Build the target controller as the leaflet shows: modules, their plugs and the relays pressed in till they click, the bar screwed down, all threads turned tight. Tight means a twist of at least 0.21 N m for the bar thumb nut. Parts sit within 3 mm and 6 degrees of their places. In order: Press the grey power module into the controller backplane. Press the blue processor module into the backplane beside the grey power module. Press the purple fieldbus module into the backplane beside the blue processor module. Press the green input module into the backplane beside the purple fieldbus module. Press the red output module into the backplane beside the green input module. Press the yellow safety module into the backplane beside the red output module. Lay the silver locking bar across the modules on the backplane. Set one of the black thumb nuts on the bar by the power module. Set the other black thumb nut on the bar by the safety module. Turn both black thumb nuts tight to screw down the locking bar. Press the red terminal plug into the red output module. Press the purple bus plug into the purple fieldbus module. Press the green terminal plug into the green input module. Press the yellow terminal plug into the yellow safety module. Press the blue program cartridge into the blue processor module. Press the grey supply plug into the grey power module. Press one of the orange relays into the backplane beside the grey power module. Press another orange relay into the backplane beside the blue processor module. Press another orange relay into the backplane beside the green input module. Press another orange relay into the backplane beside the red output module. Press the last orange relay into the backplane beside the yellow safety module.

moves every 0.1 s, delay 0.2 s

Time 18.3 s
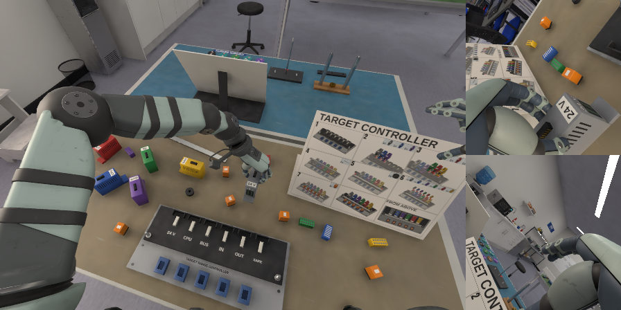C553 R604579323478577560474436572081t513489603i520589604m505590605r491534556e622597222 L510638329497600503405496532029t513482604i520441605m505441605r491466549e438552305 E500553

L449499477502499504500e461487485
L448499477502499504500e461489483
L448500477501500504500t501478493r500499499e463490481
L449500477501500504500e464490478
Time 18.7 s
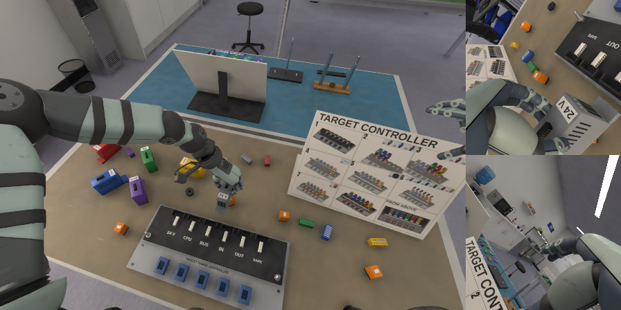C553 R604579323478577560474436572081t513489603i520589604m505590605r491534556e621597223 L486638319491599506405489531029t513482604i520441605m505441605r491465548e420546299 E500553

L449500477501499504500e464493475
L450499477501499503500
L454500479501500502500
L460502482501500502500
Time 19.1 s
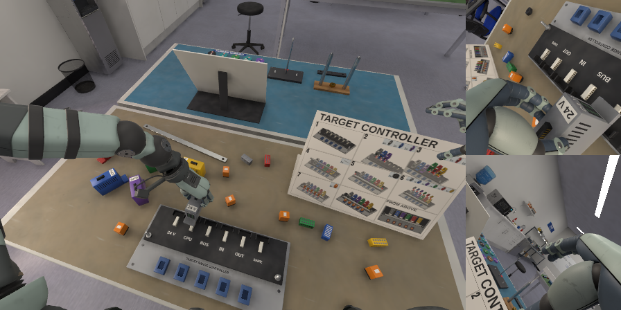C553 R604579323478577560474436572081t513489603i520589604m505590605r491534556e622597223 L468638311486599507406485529029t513482604i520441605m505440605r491464547e405543289 E500553

L472507488
L483511492
L493509496
hold
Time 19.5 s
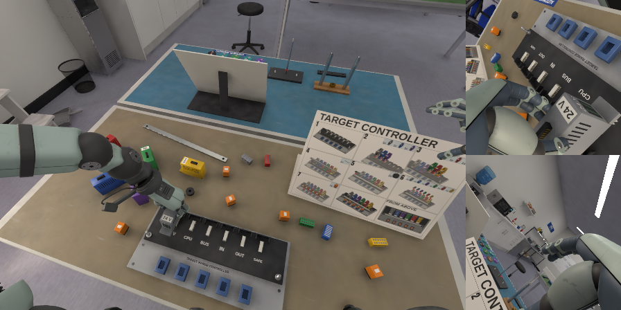C553 R605579323478577561474436572081t513489603i520589604m505590605r491534556e622597223 L456641306485599508406483529029t513482604i520441605m505440605r491464547e397544282 E500553

hold
L499499499
L499499498
L499501494499499499500
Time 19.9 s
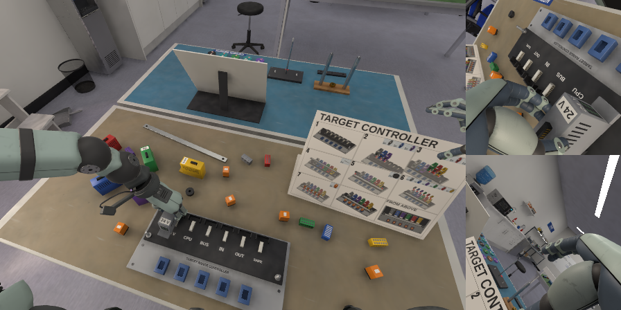C553 R605579323478577560474436572081t513489603i520589604m505590605r491534556e622597223 L455642305485599508406483529029t513482604i520441605m505440605r491464547e396544282 E500553

L500503491499498499500
L500506492499498499500
L500507496
L501505498
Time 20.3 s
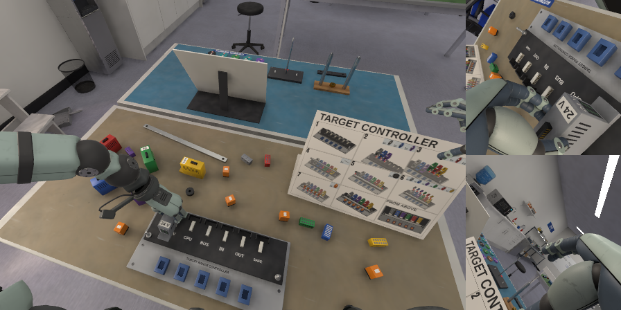C553 R605579323478577560474436572081t513489603i520589604m505590605r491534556e622597223 L456643303486599507405484528029t513482604i520441605m505440605r491464547e395545281 E500553

L502502499500500499500
L499500500499500495500
L494501501498500491500
L491501501497500490500
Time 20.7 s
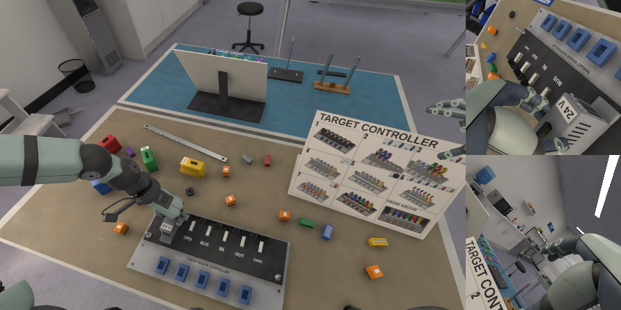C553 R604579323478577560474436572081t513489603i520589604m505590605r491534556e621597223 L456645303490599505405489528029t513482604i520441605m505440605r491464547e395547282 E500553

L492501502498500491500
L495503501
L498505500
L500507499
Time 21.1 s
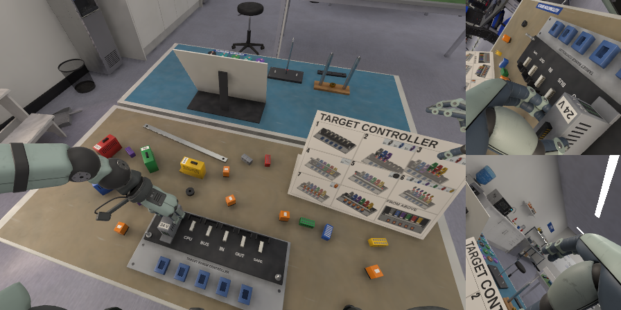C553 R605579323478577560474436572081t513489603i520589604m505590605r491534556e622597223 L454646303500600503404499528029t512482604i520441605m505440605r491464547e390551279 E500553

L500509499
L498508498
hold
hold
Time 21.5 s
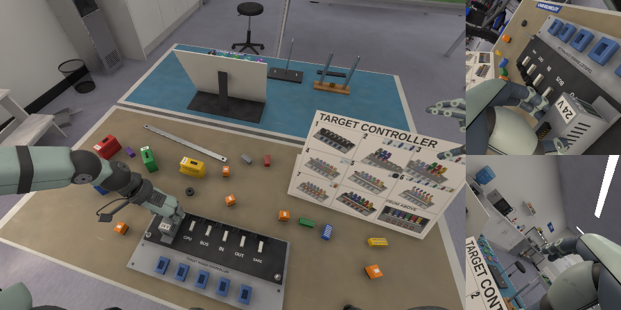C553 R604579323478577561474436572081t513489603i520589604m505590605r491534556e622597223 L454648304500600503404499528028t512482604i520441605m505441605r491464547e390552280 E500553

hold
L497508498500499500500t505464485i498519494m500518492r500500501
L497511497501499499500t508450469i497528488m499526486
L496514497t509448465i496530487m499528485r500499500
L497513498t509448464i497531486m498529485
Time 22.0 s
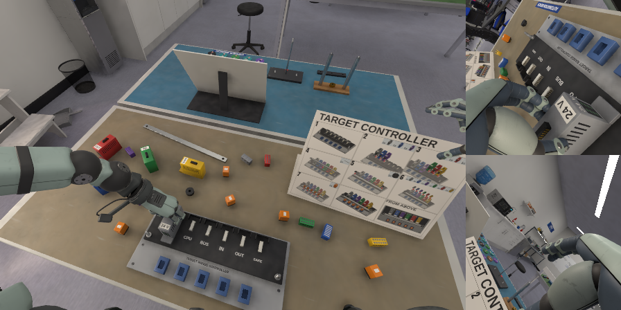C553 R604579323478577561474436572081t513489603i520589604m505590605r491534556e622597223 L454649304501600504404500527028t512482604i520442605m506441605r491464547e390553280 E500553

L497512497
hold
hold
hold
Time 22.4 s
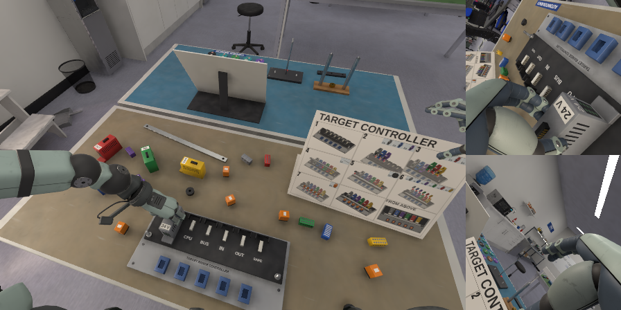C552 R604579324478576561474436572081t513489603i520589604m505590605r491534556e622597224 L454650304502600505404500527027t511481604i518442605m505442604r491463547e389554280 E500553

L497505498499500500500t509451470i498527488m499525487
L499500499500500500500t507455476i498524491m500522490
L499498499t506458480i498522492m499521491
L499496498t505460482i499521493m497519492
Lt505462483i500520493
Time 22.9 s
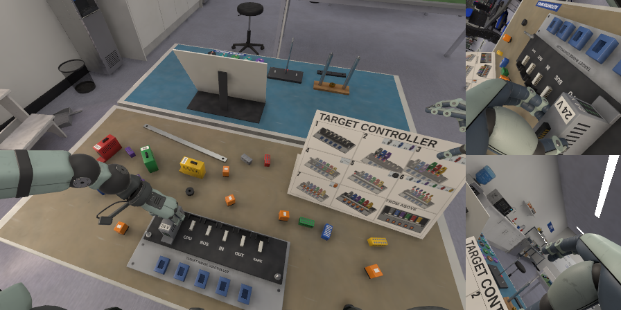C553 R604579323478577560474436572081t513489603i520589604m505590605r491534556e622597223 L454649303502600505404500527027t512482604i517442605m509442605r491463547e389553279 E500553

Lt505464484m498519492
Lt505464485i498519493
Lt504465486i498519494m498518492
Lt503473491i499514496m500514495
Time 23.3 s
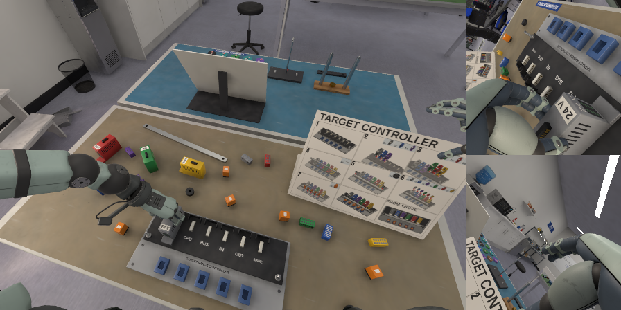C553 R605579323478577560474436572081t513489603i520589604m505590605r491534556e622597223 L454649303502600505404500527028t512482604i519442605m505441605r491463547e389553278 E500553

L499498499t501490498i500505499m501505499
L499499500t501500500i501500500m501500500
Li500499500m500499500
Lt500500499i500499500
Lt500500499m500499500
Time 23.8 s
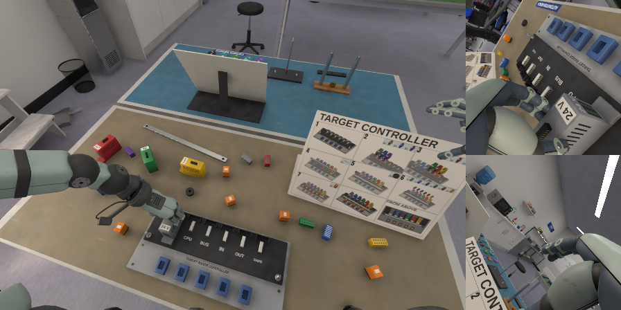C553 R605579323478577561474436572081t513489603i520589604m505590605r491534556e622597223 L454649303502600505404501527032t512484604i520440606m505439606r491463547e389553279 E500553

L499498499t500502500i500497500m500498500
L499488499t500507500i500493500m500494499r500501502e496497494
L498478499500499500500t500505500m500494499r500501504
L495477501500495500500t500502501i500497500m500496500r500501504
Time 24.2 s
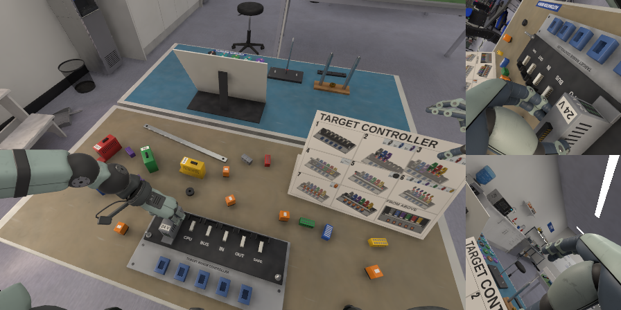C553 R605579323478577560474436572081t513489603i520589604m505590605r491534556e622597223 L454647303502600505404500527037t512486604i520436606m505437606r491464547e389553277 E500553

L491481502499490500500i500501500m501500500r500501505
L487485505499485500500t501498501m500501500r500501504
L484488508500482500500t501501500i500498500m500499500r500501504
L481491510500480500500t500505500i500494500m500495500
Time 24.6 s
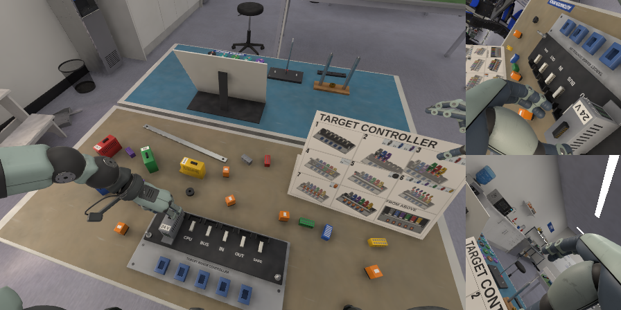C553 R605580323478577560474436572081t513489603i520589604m505590605r491534556e622597223 L450638306501600505401500511042t512488605i520434606m506434605r491466554e384551270 E500553

L480494510499480500500t500507500i500493500m500493500
L480496510499480499500
L480498510500481500500
L480499511500481500500
